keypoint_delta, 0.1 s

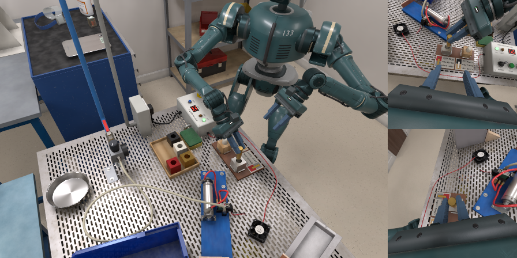R 175 768 624, 49 73 -47, -70 0 -72, 19. L 298 705 702, -58 77 -25, -39 0 92, 53. Base. Camera 892, 0 73 68, 100 -1 0

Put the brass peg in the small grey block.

R504511497486499486513499513 L500500500 B500500500
